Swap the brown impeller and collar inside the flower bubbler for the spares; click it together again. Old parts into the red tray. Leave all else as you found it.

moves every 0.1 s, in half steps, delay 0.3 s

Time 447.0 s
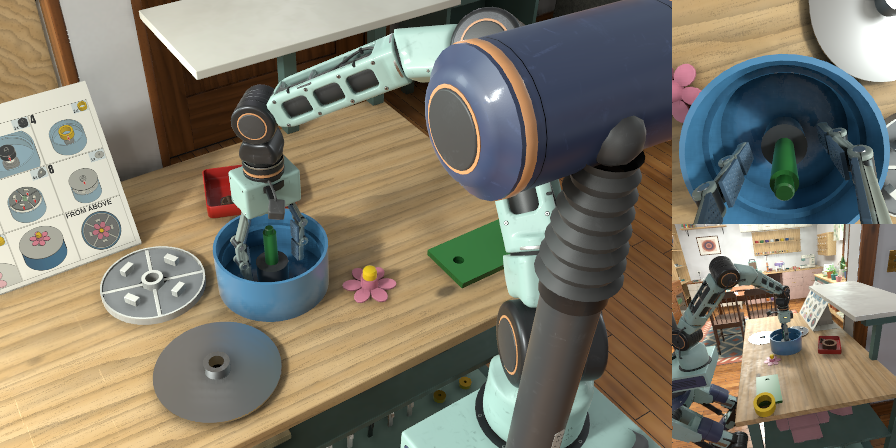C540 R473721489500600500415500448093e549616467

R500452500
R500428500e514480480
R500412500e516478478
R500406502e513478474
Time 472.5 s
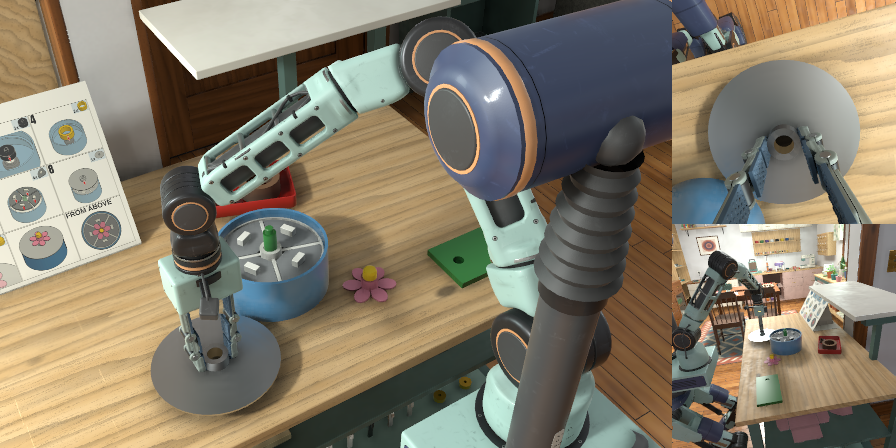C540 R454714440500600500415500448038e532609450

R515438543
R526456569
R532468583
R533474593500500500500
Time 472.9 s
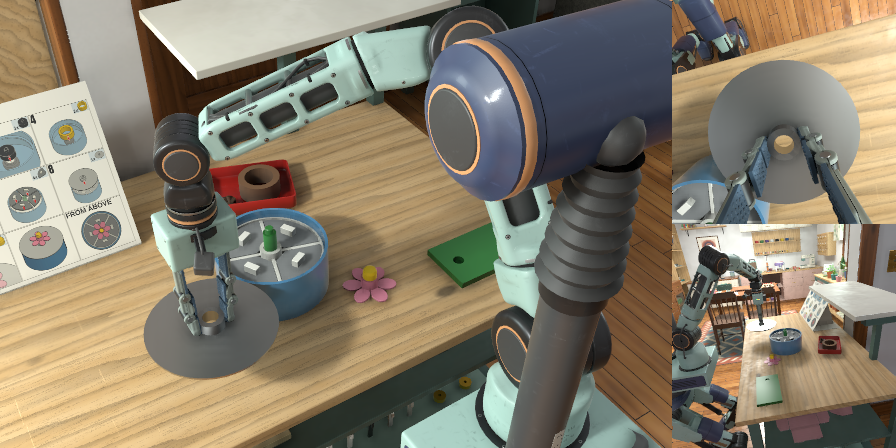C540 R456699444500600501415500448038e539604447

R535480595e533506522
R535488595
R537492596
R533496593
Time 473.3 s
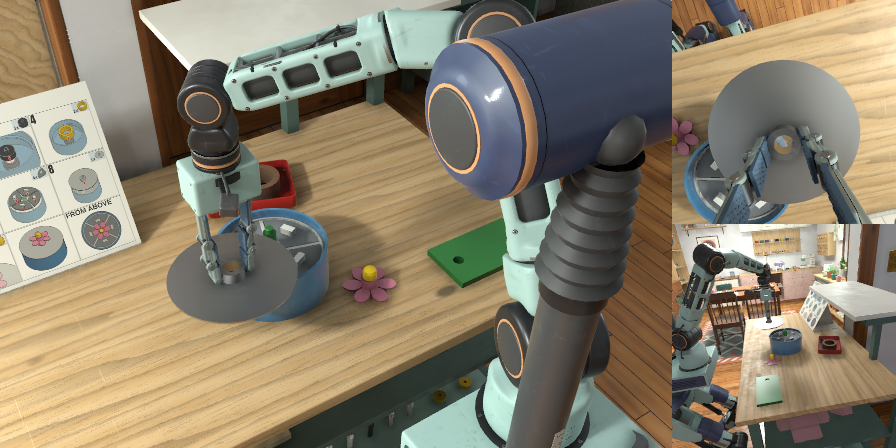C540 R463694464500600500415500448038e547604451

R532502585
R523508564
R514516539
R506516517
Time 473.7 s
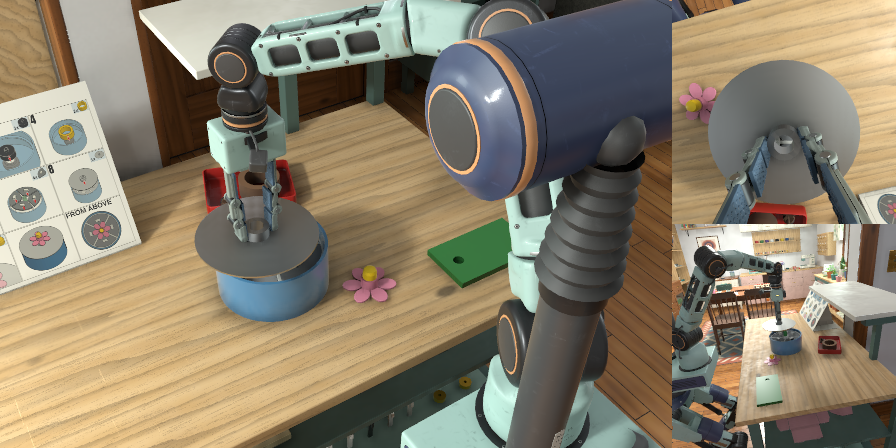C540 R471693484500600500415500448038e552607456

hold
hold
hold
hold
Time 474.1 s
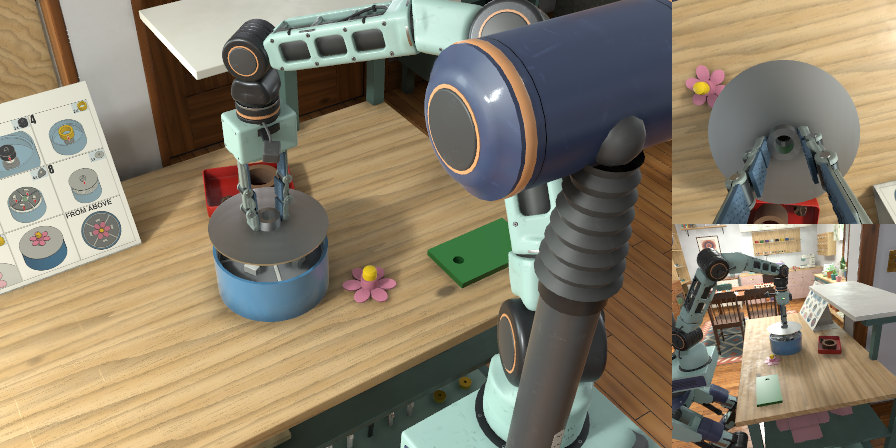C540 R473696490500600500415500448038e553608459

R500504500
R500510500
R500514498e503508512
R500516498e503508512
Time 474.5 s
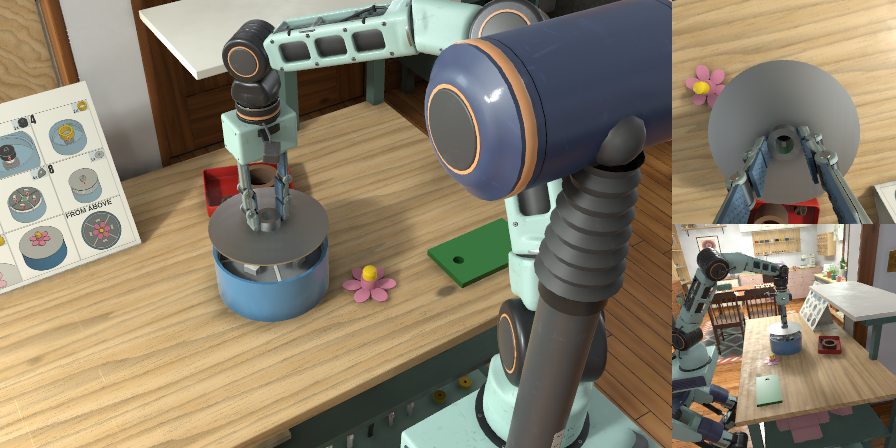C540 R473696489500600500415500448038e553608459

R500514502e501504506
R498510500498500502500e500502504
R500506500
hold
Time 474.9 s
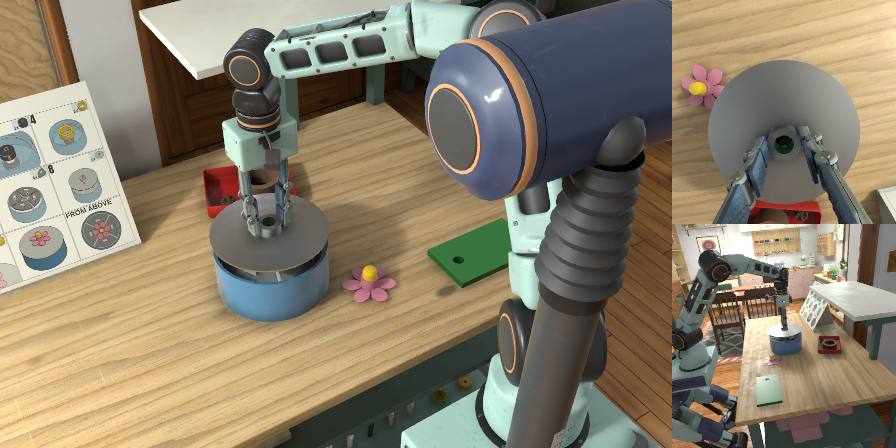C540 R473700489500600500415500448038e553610460

hold
hold
R500514500
R500526500
R500528500
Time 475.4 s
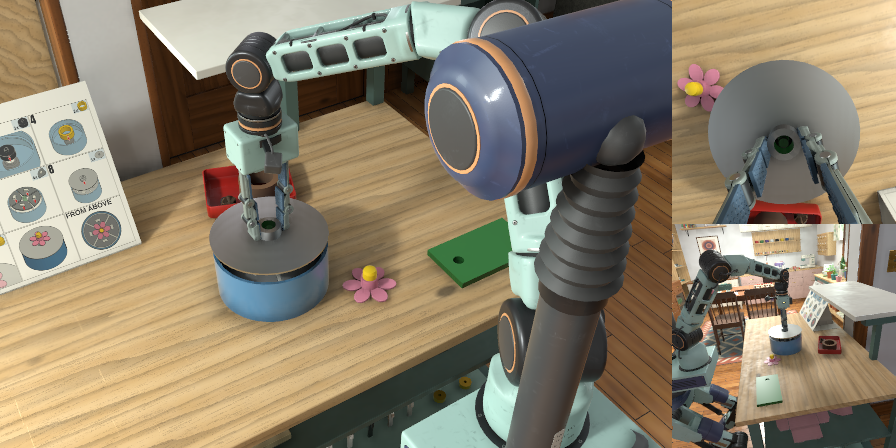C540 R473701489499600500415499448038e553610461

R500518498
R500510498
hold
hold
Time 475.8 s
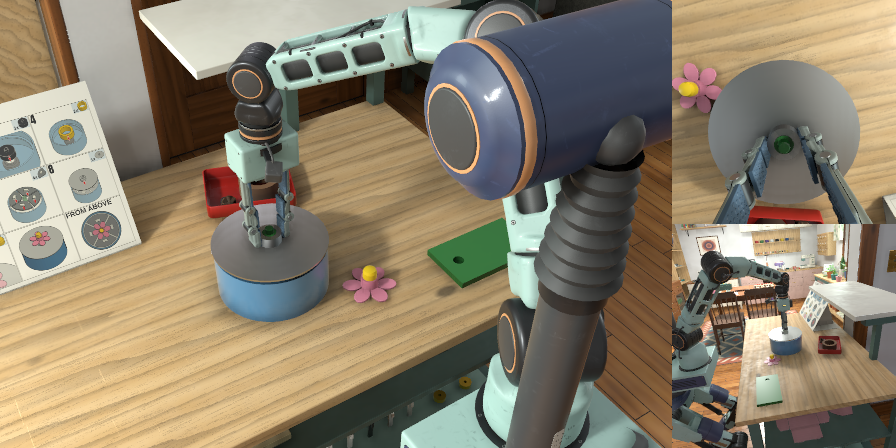C540 R473706489500600500415499448038e552611462

R500500500500500500500
hold
hold
hold
R500500500500500500517
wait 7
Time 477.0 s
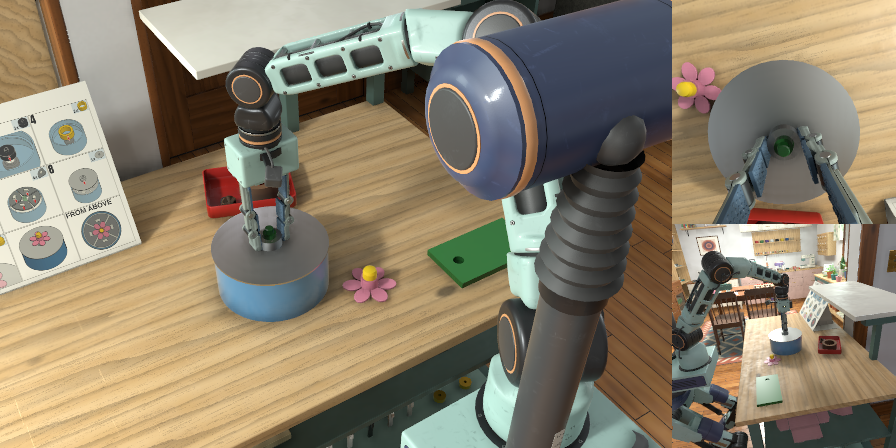C540 R473706489500600500415500448040e552611462

hold
R500486500
R500468500
R504452500
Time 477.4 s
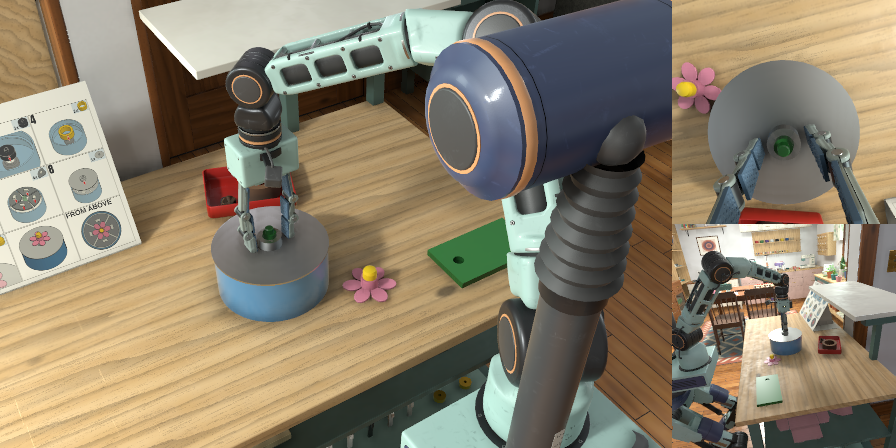C540 R473706489500600500415500448055e552611462

R512444499
R538456498
R568480494e554470464
R592502492e565468454
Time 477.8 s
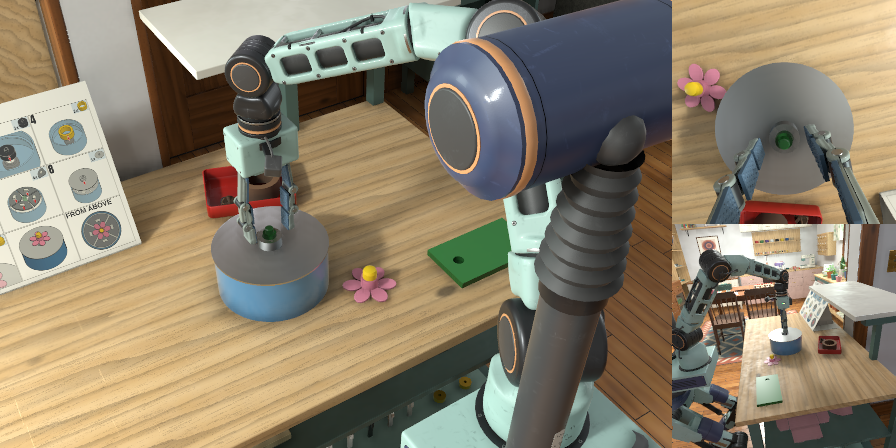C540 R473698489500600500415500448055e554608458

R602516490498500500500e564468442
R606528490e557470439
R602538490e546476444
R585552490e534486464
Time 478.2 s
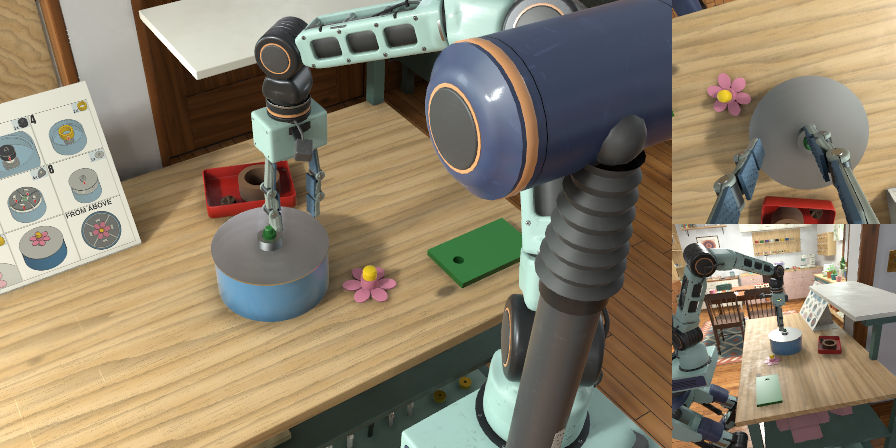C540 R489695488500600500415500448055e567601447

R568562492e525496487
R542558497e515504506
R520546500e506508517
R504526498500500500500e500506514
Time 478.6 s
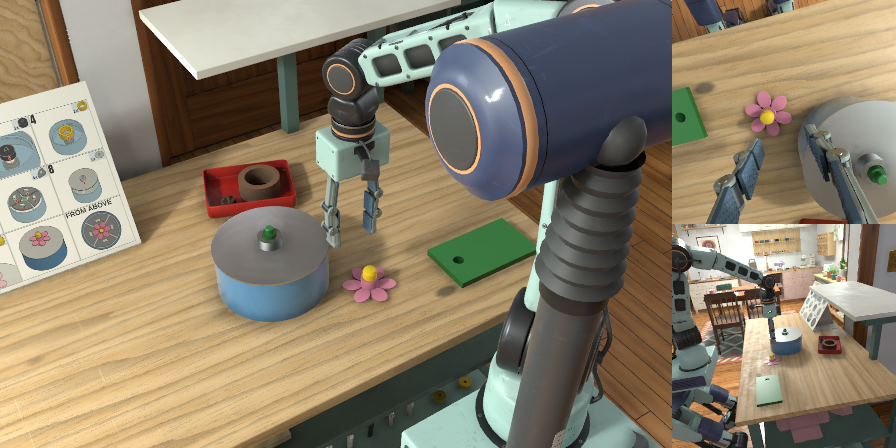C540 R511707485500600500415499448055e575597439

R500508500
hold
hold
R500516500500500500493
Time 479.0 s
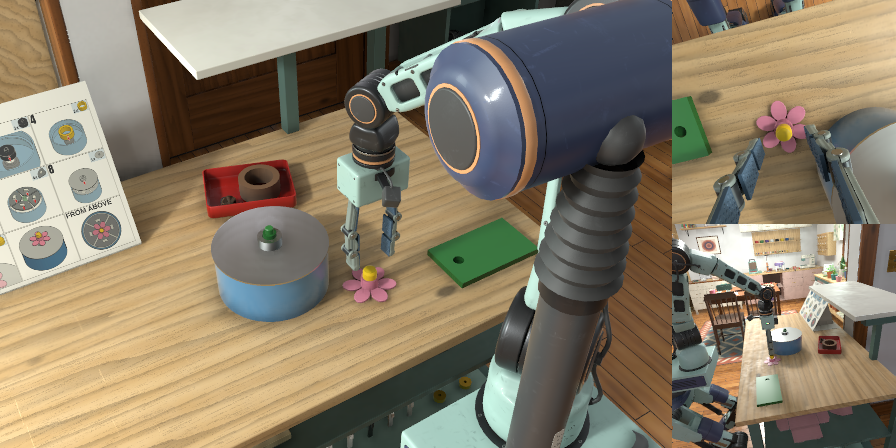C540 R514714485499600499415499448055e575599442

R500534500
R502546500
R502546498
R500538498
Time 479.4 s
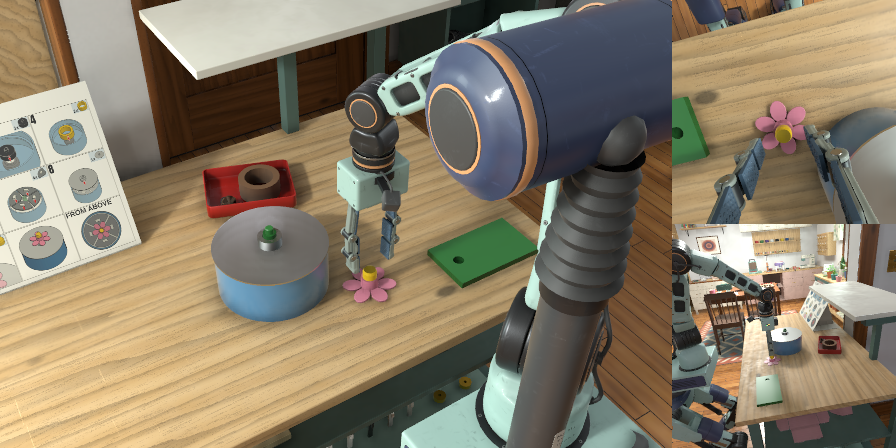C540 R514719485499600499415499448048e575600444

R500526500
R500514500
hold
hold
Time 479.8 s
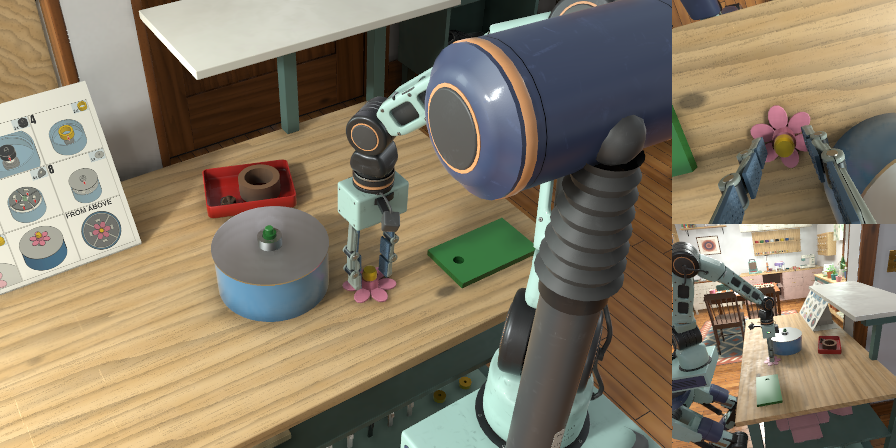C540 R514726485499600499415499448048e574602450

hold
R500500500500500500460
R500500500500500500460
R500500500500500500460
R500498500500500500460
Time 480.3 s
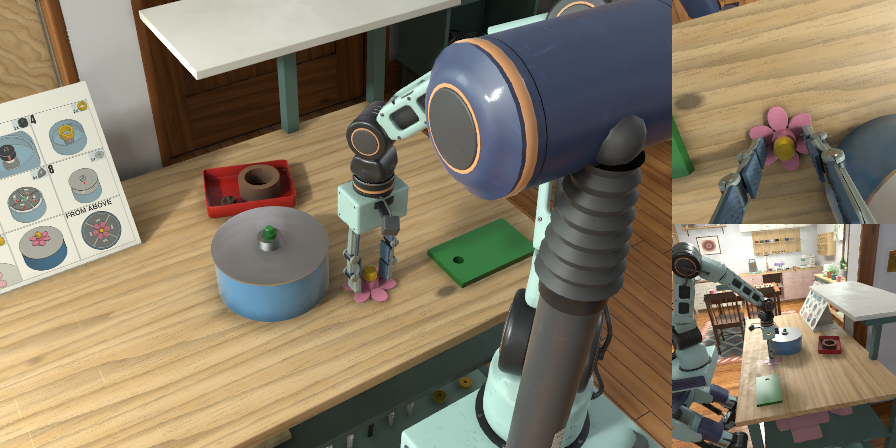C540 R514726485499600500415499448048e574602450

R500500500500500500470
hold
R500492500
R500478500e507494487
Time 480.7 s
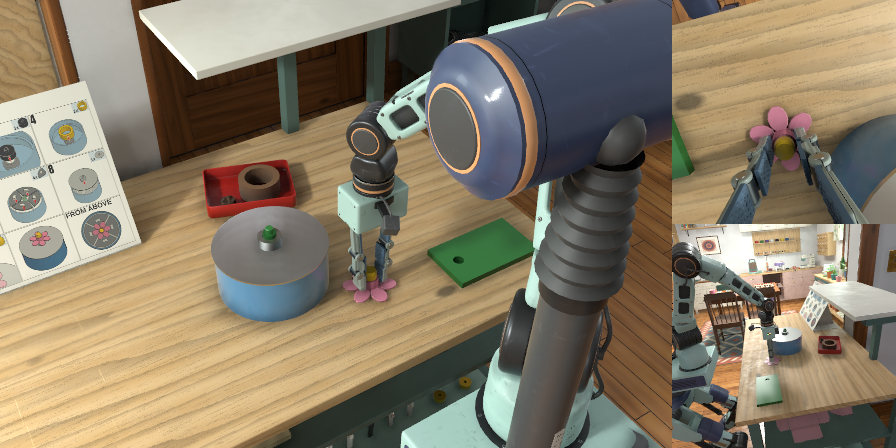C540 R514726485499600500415499448029e574602450

R500458502e509488475
R500438502e508482461
R494422501e503478451
R486410502e497480452
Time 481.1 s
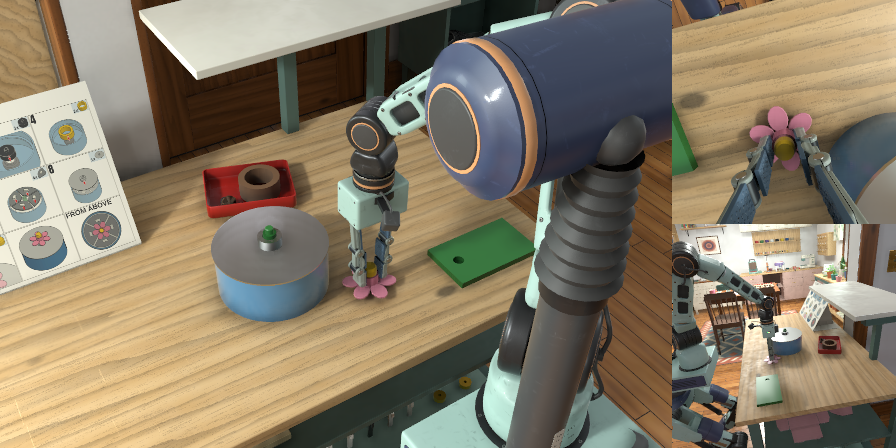C540 R514720485499600500415499448028e575601447

R468410504e491488471
R444422504e482498502
R424436507e473508529
R414446508e467516546
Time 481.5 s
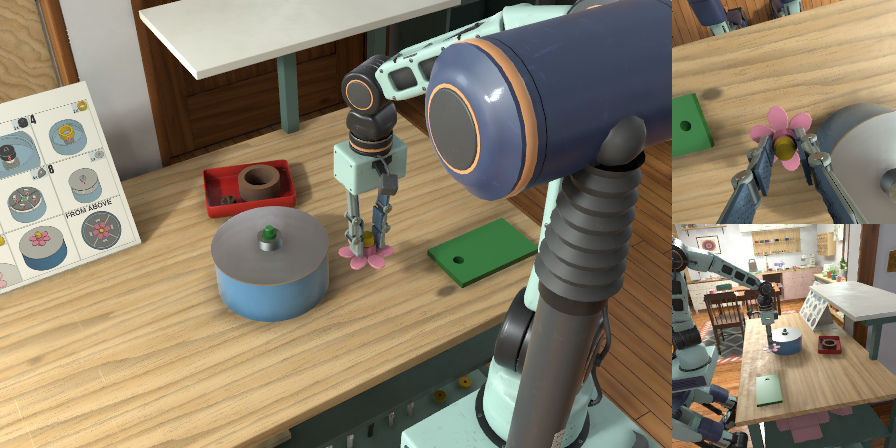C540 R511703485499600500415499448028e574596437

R410458508e460522555
R406470509e450528558
R406484509e444532555
R414498508502500500500e441532549
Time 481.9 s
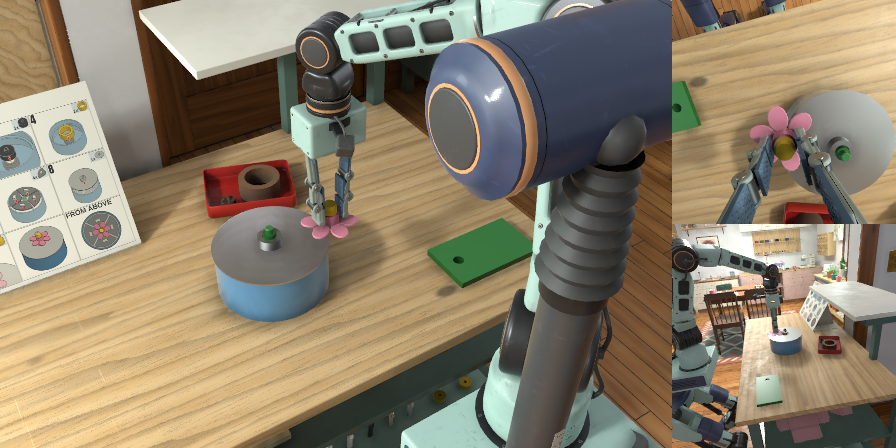C540 R493690487500600499415500448028e567600446

R436512505
R464524504
R488522501
hold
